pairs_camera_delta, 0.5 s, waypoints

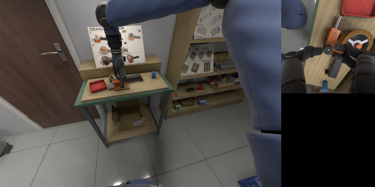R -138 -100 661, 1 75 66, -50 -57 65, 28, tips 0 -26 159, 15 25 160, -15 25 160. Base. Camera 451, 0 -75 -66

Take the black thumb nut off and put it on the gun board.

position x=+0 y=+0 z=+0 grip=-14 thumb thumb_x=+0 thumb_y=+4 thumb_z=+0 index index_x=+0 index_y=-9 index_z=+0 middle middle_x=+0 middle_y=-10 middle_z=+0 | base forward=+0 left=+0 turn_left=+0.0
